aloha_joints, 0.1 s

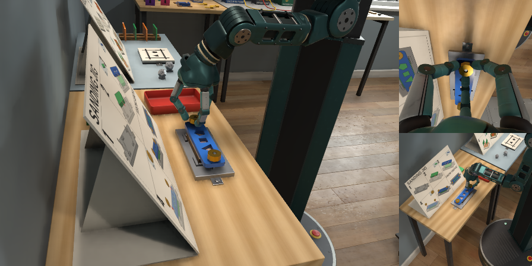R joints 54 -2 94 -23 -59 -142, 254 -305 57, 1 0 -100, -6 100 0, 29, tips 0 -23 151, 20 12 151, -19 11 151. Torso joints 838. Base. Camera 949 -176 432, -85 -14 -51, -21 97 9
[0.950, -0.029, 1.645, -0.402, -1.031, -2.477, 0.20, 0.000, -0.023, 0.151, 0.020, 0.012, 0.151, -0.019, 0.011, 0.151, 0.838, 0.000, 0.000, 0.000]

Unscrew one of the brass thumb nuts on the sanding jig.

[0.876, 0.045, 1.559, -0.635, -1.304, -1.957, 0.29, 0.000, -0.029, 0.152, 0.026, 0.015, 0.152, -0.026, 0.015, 0.152, 0.838, 0.000, 0.000, 0.000]
